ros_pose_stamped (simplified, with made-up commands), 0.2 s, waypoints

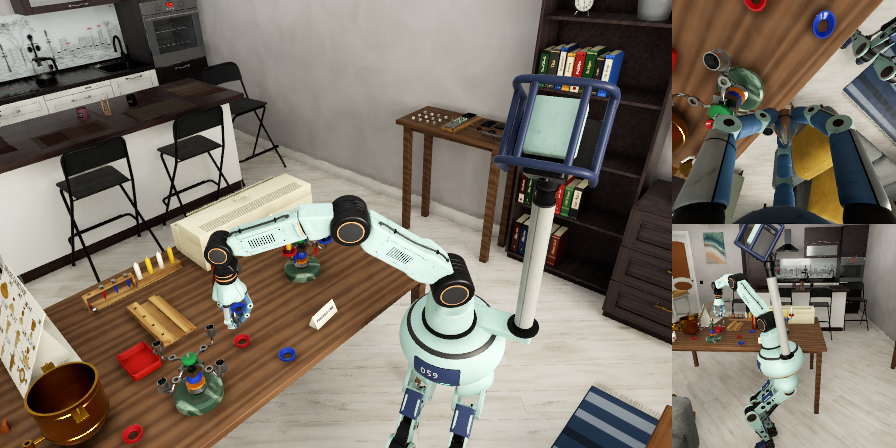R 307 -526 272, 0 -1 -100, 14 99 -1, 19, tips 0 -16 146, 16 9 146, -16 9 146. Base. Camera 1091 280 1230, -74 -43 -52, -47 88 -6
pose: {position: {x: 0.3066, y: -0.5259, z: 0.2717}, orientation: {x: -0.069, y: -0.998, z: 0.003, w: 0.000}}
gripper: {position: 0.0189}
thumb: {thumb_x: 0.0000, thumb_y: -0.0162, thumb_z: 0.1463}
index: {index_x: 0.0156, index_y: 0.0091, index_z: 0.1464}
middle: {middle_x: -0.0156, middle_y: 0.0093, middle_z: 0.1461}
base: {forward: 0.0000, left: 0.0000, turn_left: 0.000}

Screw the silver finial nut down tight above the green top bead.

pose: {position: {x: 0.3061, y: -0.5258, z: 0.2719}, orientation: {x: -0.071, y: -0.997, z: 0.004, w: -0.002}}
gripper: {position: 0.0051}
thumb: {thumb_x: -0.0010, thumb_y: -0.0059, thumb_z: 0.1420}
index: {index_x: -0.0032, index_y: 0.0009, index_z: 0.1364}
middle: {middle_x: 0.0030, middle_y: 0.0013, middle_z: 0.1355}
base: {forward: 0.0453, left: -0.0143, turn_left: -0.022}
